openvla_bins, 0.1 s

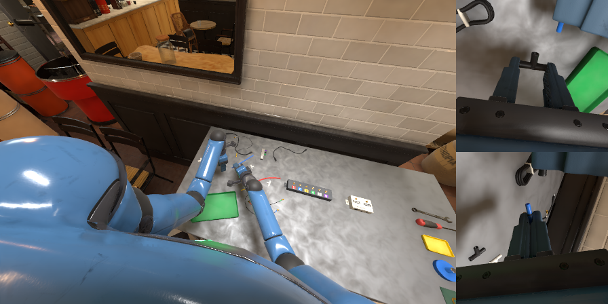R 48 82 897, -32 -36 87, -39 -79 -47, 5. L -35 86 886, 6 70 71, 40 64 -66, 35. Base. Camera 855, 0 -60 -80

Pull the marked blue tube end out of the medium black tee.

136 135 122 138 145 102 0 128 128 128 128 128 128 0 128 128 128
